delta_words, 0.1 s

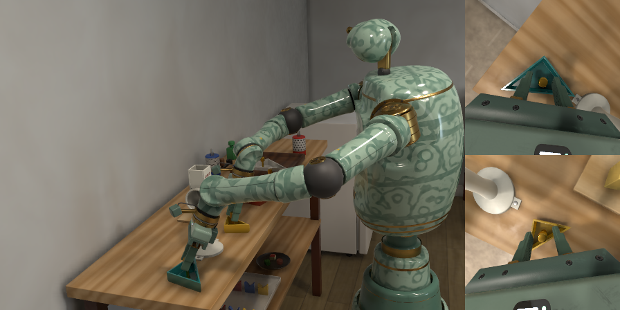R -45 656 1501, -30 95 -9, -31 0 95, 40. L -169 655 1214, -45 89 -3, -8 -1 100, 40. Base. Camera 709, -2 29 96, 100 7 0

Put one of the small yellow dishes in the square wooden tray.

R down 2 tipaway 0 L left 1 down 2 B500500500
